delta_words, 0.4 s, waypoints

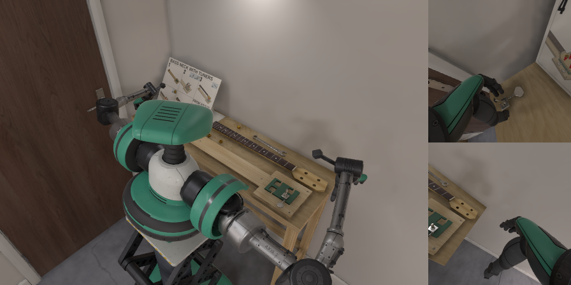R 439 784 663, 1 100 0, 68 -1 73, 96, tips 15 -12 123, 21 106 124, 4 106 125, -13 107 122, -28 104 102. L -409 993 1429, 0 100 -1, 78 0 -62, 39, tips 15 -19 125, 24 -73 126, 6 -74 125, -10 -40 66, -21 -39 59. Base. Camera 1890, 0 65 76, 100 0 0

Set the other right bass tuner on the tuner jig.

R right 0t500500500i500500500m500500500r500500500l500500500 L down 13 tipaway 0 close 1t500499499i500500500m501500500l500500499 B500500500
